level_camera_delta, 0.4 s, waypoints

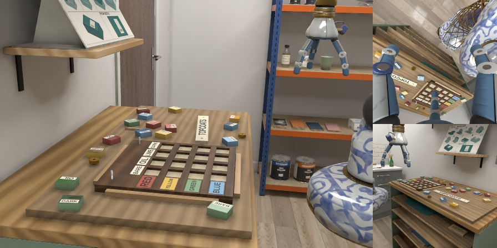R 400 159 1168, 0 100 0, -3 0 -100, 142, tips 0 -82 147, 71 41 147, -71 41 147. Base. Camera 418, 1 28 96, 100 -3 0

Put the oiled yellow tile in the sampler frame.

R500500500500500500500 B519409481
